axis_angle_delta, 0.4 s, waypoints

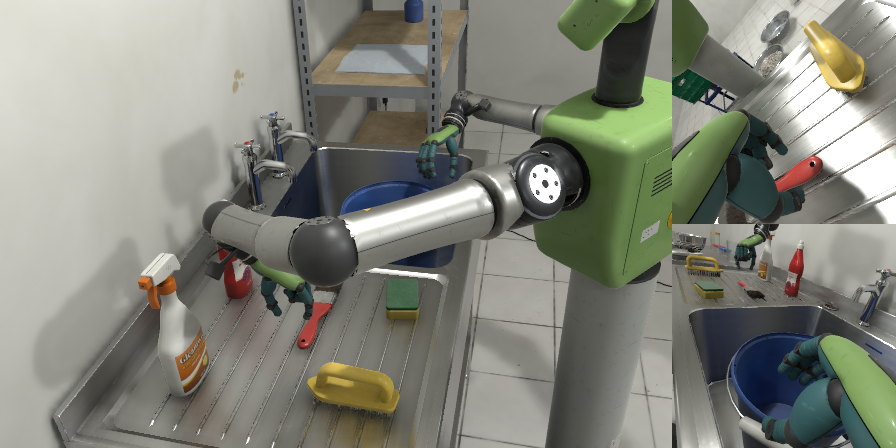R 582 -119 942, -45 33 -83, 14 94 30, 51, tips 15 14 124, 21 80 125, 4 80 125, -12 81 122, -27 82 109. L 330 511 975, 5 -7 -100, 77 64 0, 26, tips 15 -18 124, 15 -76 126, 6 -43 74, -10 -40 67, -22 -39 60. Camera -525 956 1763, 71 -46 -53, -59 -81 -7

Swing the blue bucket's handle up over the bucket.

right position: 0.0 0.0 0.0; gripper: 5.1; thumb: 0.0 0.0 0.0; index: 0.0 0.1 0.0; middle: 0.0 0.0 0.0; ring: 0.0 0.0 0.0; little: 0.0 0.1 0.0
left position: -1.1 0.5 -1.2; rotation: -0.68 -0.63 0.36 3.5; gripper: 2.6; thumb: 0.0 0.0 0.0; index: 0.0 0.1 -0.1; middle: 0.0 0.0 0.0; little: 0.1 0.1 -0.1
